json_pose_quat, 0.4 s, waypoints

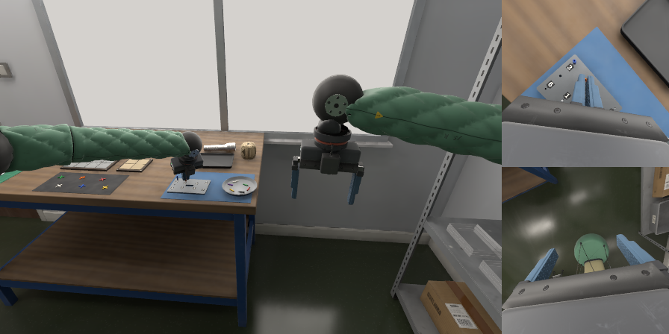R 639 -48 231, 0 0 -100, 0 -100 0, 110. L 971 444 31, 37 34 -86, 66 -75 -1, 4. Camera 155 19 550, 86 17 -47, 19 -98 0
{"right": {"position": [0.639, -0.048, 0.231], "rotation": [0.001, 1.000, 0.000, -0.001], "gripper": 0.110}, "left": {"position": [0.971, 0.444, 0.031], "rotation": [0.095, -0.903, -0.341, -0.242], "gripper": 0.004}}

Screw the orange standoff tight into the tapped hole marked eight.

{"right": {"position": [0.639, -0.049, 0.231], "rotation": [0.001, 1.000, 0.001, -0.001]}, "left": {"position": [0.970, 0.446, 0.031], "rotation": [0.001, -0.966, -0.004, -0.258], "gripper": 0.000}}
